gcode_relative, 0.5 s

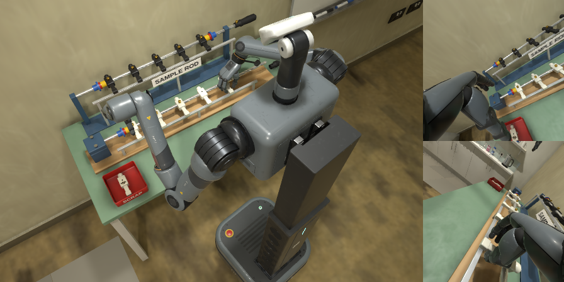R 518 -199 102, -4 3 -100, 10 99 2, 29, tips 17 24 124, 26 69 125, 6 69 125, -13 41 65. L 468 337 372, 0 0 -100, -100 0 0, 96, tips 17 13 122, 29 -106 123, 6 -107 125, -18 -107 121. Base. Camera -323 515 1390, 44 -30 -85, -63 -78 -4

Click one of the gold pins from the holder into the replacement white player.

T1 G91 G1 X-16.4 Y-11.3 Z15.8 A-0.2 B-0.1 C-14.2 S9.7
T1 M100 (thumb) 0.9 16.0 -3.5
T1 M100 (index) -1.4 -8.9 -1.6
T1 M100 (middle) 0.0 -7.9 -1.5
T1 M100 (ring) 0.3 0.1 -0.6
